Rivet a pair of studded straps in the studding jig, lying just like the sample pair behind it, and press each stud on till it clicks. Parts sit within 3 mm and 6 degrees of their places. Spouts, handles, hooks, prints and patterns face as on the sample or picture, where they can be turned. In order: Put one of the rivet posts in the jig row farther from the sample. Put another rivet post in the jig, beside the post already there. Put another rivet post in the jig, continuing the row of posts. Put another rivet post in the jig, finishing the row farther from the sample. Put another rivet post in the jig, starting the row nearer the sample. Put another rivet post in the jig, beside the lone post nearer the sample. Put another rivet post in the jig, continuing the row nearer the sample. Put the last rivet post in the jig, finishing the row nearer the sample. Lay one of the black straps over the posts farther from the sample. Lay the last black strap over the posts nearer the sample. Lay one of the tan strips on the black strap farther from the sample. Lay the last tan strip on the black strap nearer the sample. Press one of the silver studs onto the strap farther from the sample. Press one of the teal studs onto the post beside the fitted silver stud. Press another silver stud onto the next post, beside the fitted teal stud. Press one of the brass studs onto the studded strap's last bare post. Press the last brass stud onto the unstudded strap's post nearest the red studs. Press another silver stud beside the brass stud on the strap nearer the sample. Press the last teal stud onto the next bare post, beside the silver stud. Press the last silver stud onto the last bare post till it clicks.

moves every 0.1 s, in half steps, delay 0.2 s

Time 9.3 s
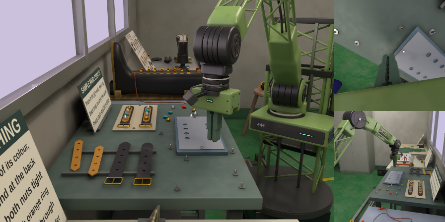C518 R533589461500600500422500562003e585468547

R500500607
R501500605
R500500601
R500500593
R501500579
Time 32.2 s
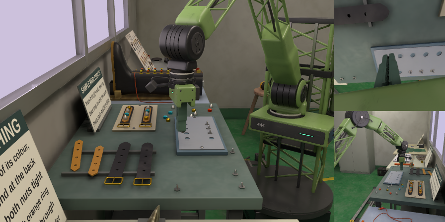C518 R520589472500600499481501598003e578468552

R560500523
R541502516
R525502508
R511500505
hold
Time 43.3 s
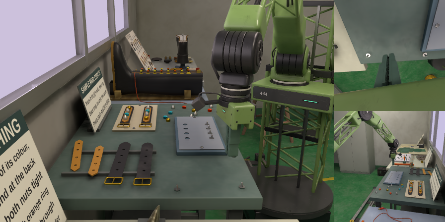C518 R540589436500600500482500598003e581456521

R461500608
R461502608
R463498608
R461500608
R461500608
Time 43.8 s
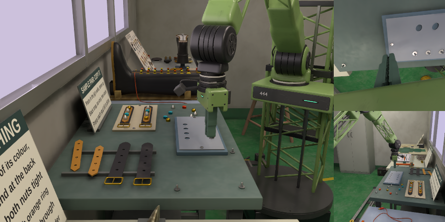C518 R530589464500600500482500598003e574444536

R461502606
R464500602
R466500597
R471500582
R478500565
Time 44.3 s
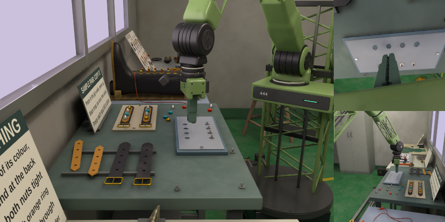C518 R519589495500600500482500598003e567437551

R485500544
R489500526
R495500511
hold
hold
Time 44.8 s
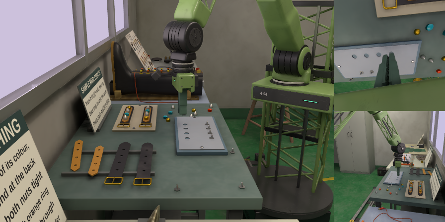C518 R515589505500600500482500598003e564435557

R500500500
hold
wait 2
R504512501
R508524502
R508532500
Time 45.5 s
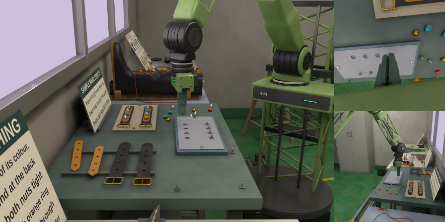C518 R515589505500600500482500598003e564435557

R506534500
R504528501
R500518502
R500506500
hold
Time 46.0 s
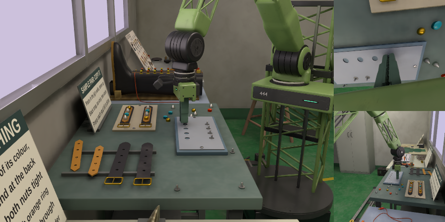C518 R517597506500600500482500598003e561439554

hold
hold
R500500500500500500510
R500500500500500500508
hold
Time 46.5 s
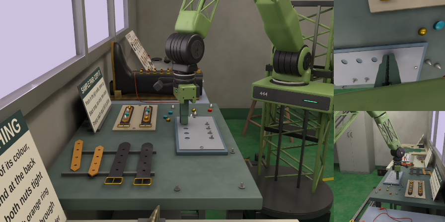C518 R517598506500600500482500598003e561439553

hold
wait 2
R500488500
R499474498
R499462489
R497462472
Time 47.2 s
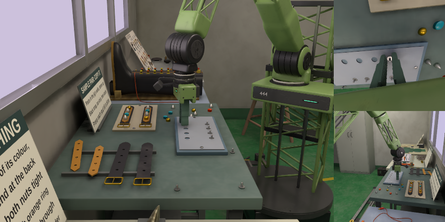C518 R517595506500600500482500598014e562437554

R496474443
R492490416
R491500397
R490502390
R491500388
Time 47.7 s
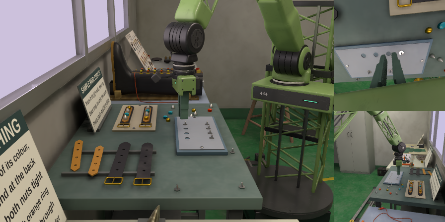C518 R515589489500600501482499598014e565440548

R489502386
R491500387
R489502386
R489500388
R489502388
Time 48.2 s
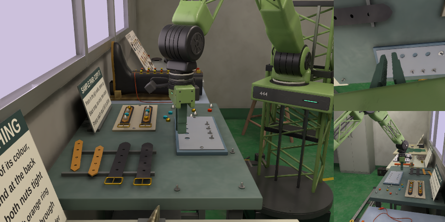C518 R513589458500600501482499598014e565454532

R491500388
R491502388
R490502392
R490504399
R492506416
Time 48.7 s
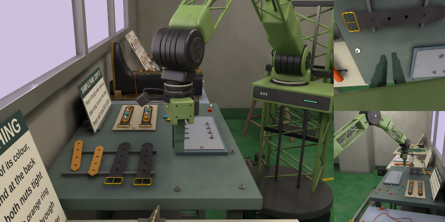C518 R510589429500600501482499598014e565474516

R494508435
R497508456
R499508473
R499504487
hold
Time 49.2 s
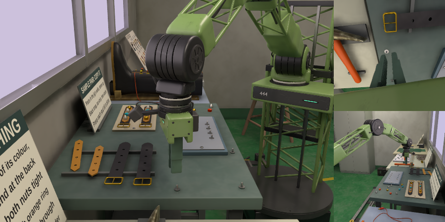C518 R509591413500600501482499598014e564488506

hold
hold
hold
R498510501
R498520500
R500534500
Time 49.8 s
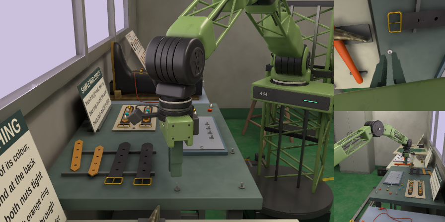C518 R509592413500600500482500598014e564489506

R500538500
R500532500
R500522500
R500510500
R500506500
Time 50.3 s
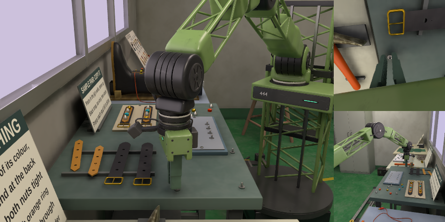C518 R509600413500600500482500598014e563493505

R500502500500500500486
hold
hold
hold
hold
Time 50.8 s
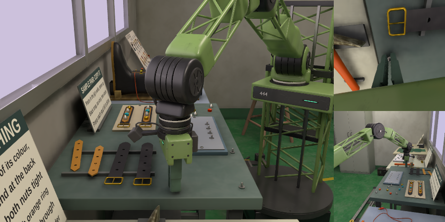C518 R509601413500600500482500598004e563493505

hold
hold
hold
R500490500
R500476502
R500456506
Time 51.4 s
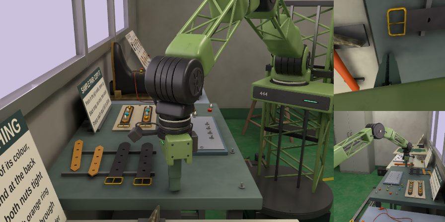C518 R509599413500600500482500598003e563493505

R502444515
R505452538
R505470563
R506486584
R508494599
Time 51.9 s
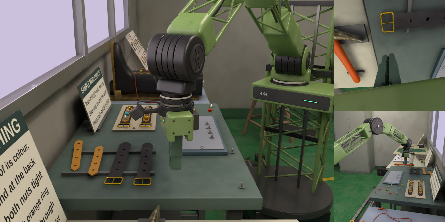C518 R509589420500600500482500598003e564480511

R509500605
R508500607
R509500605
R509500605
R509500605
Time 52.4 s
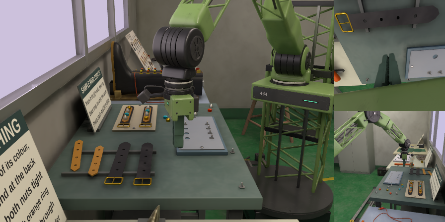C518 R511589451500600500482500598003e565460527

R509500605
R506500607
R509500605
R508500599
R508500591
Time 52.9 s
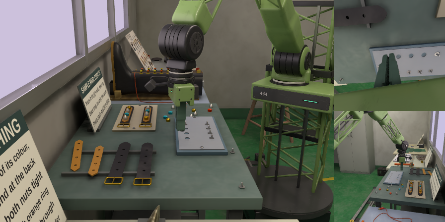C518 R513589476500600500482500598003e565445542

R506500576
R504498559
R502500540
R502502525
R501500511
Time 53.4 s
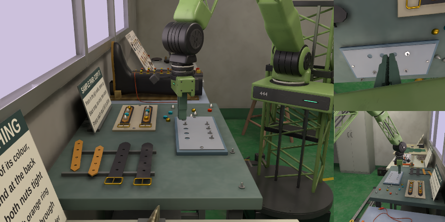C518 R515589494500600500482500598003e565438551

hold
hold
hold
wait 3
R504512501
R508524502
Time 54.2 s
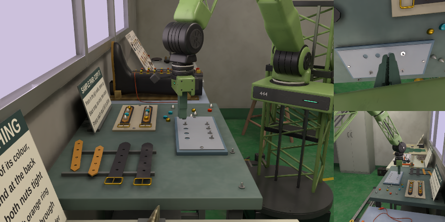C518 R515589496500600500482500598003e565438552

R508534502
R506534501
R502528500
R500518500
hold
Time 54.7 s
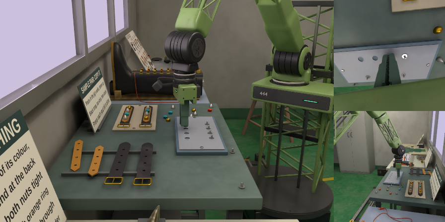C518 R516597496500600500482500598003e563441549

hold
hold
hold
R500500500500500500510
R500500500500500500508
hold
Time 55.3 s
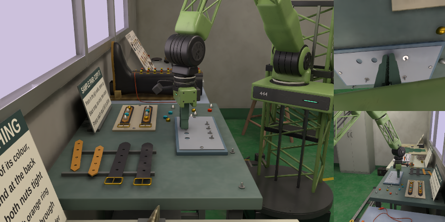C518 R516598496500600500482500598010e562442548

hold
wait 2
R500490500
R500478498
R504464491
R507460479
